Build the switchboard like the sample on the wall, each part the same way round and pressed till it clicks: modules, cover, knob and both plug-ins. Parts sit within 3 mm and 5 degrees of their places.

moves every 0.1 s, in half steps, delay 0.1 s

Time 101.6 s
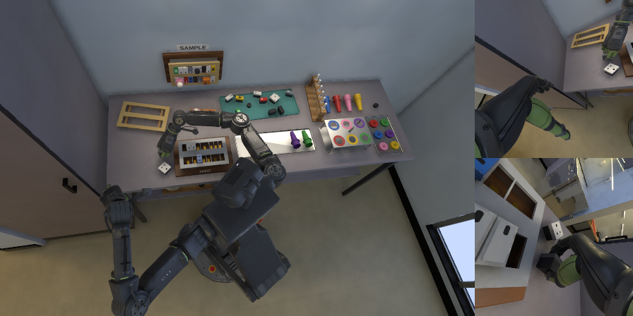C564 R442838415461592507482500402030t514524624i523568625m506569625r490543556l478541551e536794437 L421770328500600500563500422096t515512623i521394624m504394625r487393622l472396602e444755241

R502498501
hold
hold
hold
R503498499501500498500t502515496i499492498m500493498
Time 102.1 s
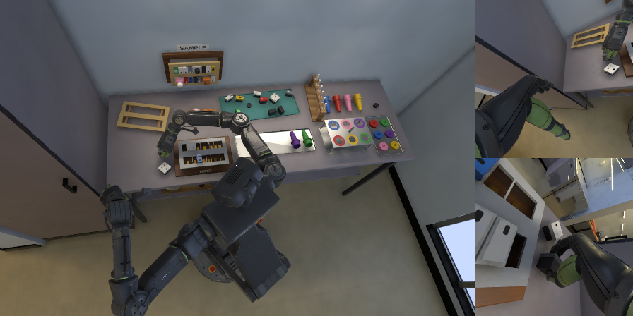C564 R442837415461592507482499402030t514524624i523568625m506569625r490543556l478541551e536794437 L421770328501600500563500422096t515512623i521394624m504394625r487393622l472396602e444755241

Rt500499500i500499500m500499500
R502498501t500498500i500502500m500502500
R502498501t500497500i500505500m500504500
Rt500492500i500511500m500511500r500499502l500499501
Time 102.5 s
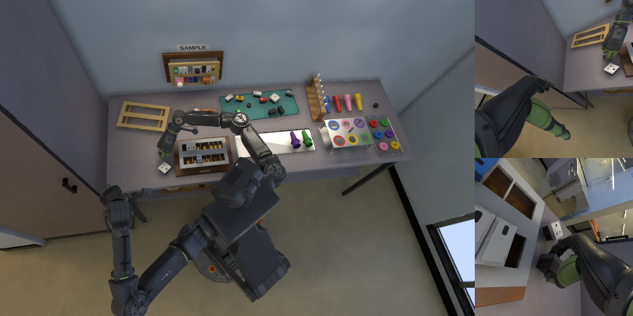C564 R442837415462592507482500402035t514521624i523570626m506571625r490543556l478541551e535794437 L421770328501600500563500422096t515512623i521394624m504394625r487393622l472396602e444755241

Rt501488500i500513500m500513500r500500504l501498505
Rt501492500i500509500m500509500r500499504l500499504
Rm500503500r500497504l500499503
Rr500497504l500499504
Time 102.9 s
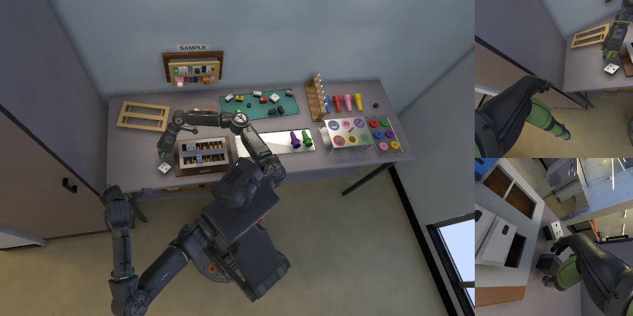C564 R442838415462592507482500402057t515511624i523583626m506583625r490542560l478540555e535794437 L421770328501600500563499422096t515512623i521394624m504394625r487393622l472396602e444755241

Rr500499505
Rl501500503
hold
R503482499
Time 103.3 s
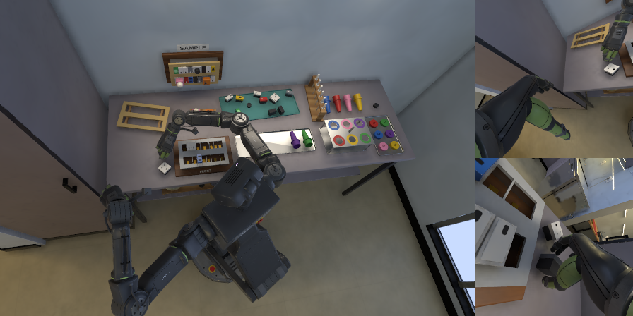C564 R442838415462592507482500402058t515510624i524583626m506583625r490540565l479539559e535794437 L421770328501600500563499422096t515512623i521394624m504394625r487393622l472396602e444755241

R503458499l500500501
R501444498503516506500
R501446494506540514500
R502458492508556520500e555448524
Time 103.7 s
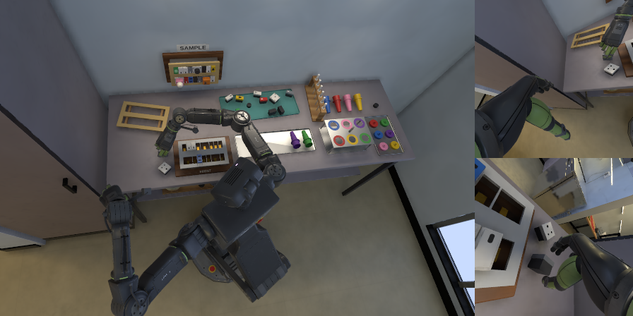C564 R441829415460591512473501404058t515510624i523583626m506583625r490540566l479539560e537790438 L420770328501600500563499422096t515512623i521394624m504394625r487393622l472396602e444755241

R500474491510556521500
R500484491509554518500
R499490488510552516500e504466497
R499492488511550514500e488486494
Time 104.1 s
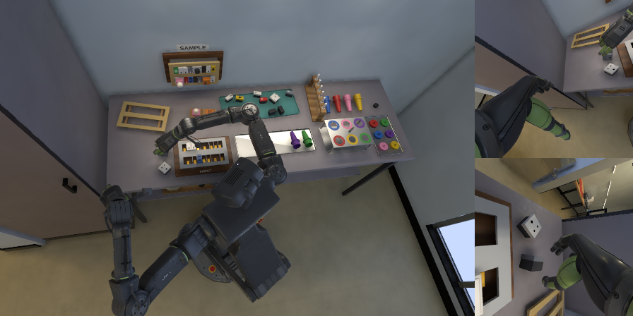C564 R441824414458583536437502423058t515510624i523583626m506583625r490540566l478539560e545778441 L421770328501600500563500422096t515512623i521394624m504394625r487393622l472396602e445755241

R496492491513554514500
R493490492518560514500
R491490491520564513500
R491490491521568511500
